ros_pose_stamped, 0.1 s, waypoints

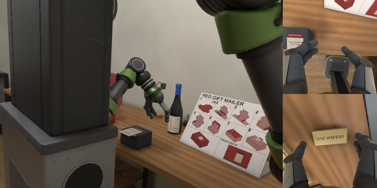R 565 -586 61, -3 -9 -100, -96 29 0, 126, tips 0 -72 145, 12 71 146, -12 71 146. L 427 218 193, 44 1 -90, 2 -100 0, 61, tips 0 39 146, 12 -39 147, -12 -39 146. Base. Camera -265 -390 463, 67 71 -19, 73 -68 7
right_pose: {position: {x: 0.5648, y: -0.5861, z: 0.0613}, orientation: {x: 0.597, y: -0.801, z: 0.028, w: 0.041}}
right_gripper: {position: 0.1261}
right_thumb: {thumb_x: 0.0000, thumb_y: -0.0723, thumb_z: 0.1452}
right_index: {index_x: 0.0115, index_y: 0.0708, index_z: 0.1464}
right_middle: {middle_x: -0.0115, middle_y: 0.0711, middle_z: 0.1464}
left_pose: {position: {x: 0.4273, y: 0.2180, z: 0.1934}, orientation: {x: -0.974, y: -0.012, z: -0.226, w: 0.004}}
left_gripper: {position: 0.0608}
left_thumb: {thumb_x: 0.0000, thumb_y: 0.0393, thumb_z: 0.1455}
left_index: {index_x: 0.0115, index_y: -0.0385, index_z: 0.1465}
left_middle: {middle_x: -0.0115, middle_y: -0.0387, middle_z: 0.1465}
base: {forward: 0.0000, left: 0.0000, turn_left: 0.000}

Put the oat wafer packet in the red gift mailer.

right_pose: {position: {x: 0.5648, y: -0.5861, z: 0.0253}, orientation: {x: 0.597, y: -0.801, z: 0.030, w: 0.041}}
right_gripper: {position: 0.1184}
right_thumb: {thumb_x: 0.0000, thumb_y: -0.0683, thumb_z: 0.1462}
right_index: {index_x: 0.0115, index_y: 0.0678, index_z: 0.1474}
right_middle: {middle_x: -0.0115, middle_y: 0.0681, middle_z: 0.1474}
left_pose: {position: {x: 0.4276, y: 0.2184, z: 0.1931}, orientation: {x: -0.974, y: -0.012, z: -0.227, w: 0.008}}
left_gripper: {position: 0.0597}
left_thumb: {thumb_x: 0.0000, thumb_y: 0.0393, thumb_z: 0.1454}
left_index: {index_x: 0.0115, index_y: -0.0386, index_z: 0.1470}
left_middle: {middle_x: -0.0115, middle_y: -0.0387, middle_z: 0.1463}
base: {forward: 0.0000, left: -0.0005, turn_left: 0.000}
